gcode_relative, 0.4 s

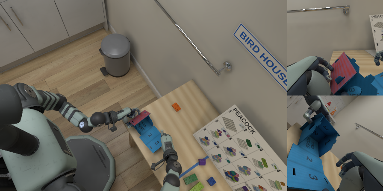R 514 -194 42, 18 33 -93, 43 82 38, 37, tips 12 4 95, 13 72 96, 5 37 63, -8 34 55. L 454 -42 62, 43 -64 -63, -89 -40 -21, 37, tips 13 -6 95, 12 -75 95, 5 -37 63, -8 -34 56. Base. Camera 264 -283 1135, 26 29 -92, 83 -55 6

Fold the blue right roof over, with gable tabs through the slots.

T1 G91 G1 X-0.9 Y14.5 Z18.8 A0.4 B-0.1 C0.0 S34.6
T1 M100 (thumb) 0.2 1.1 0.1
T2 G91 G1 X0.0 Y0.0 Z0.0 A0.0 B0.0 C0.0 S34.5
T2 M100 (index) 0.5 0.9 -0.7
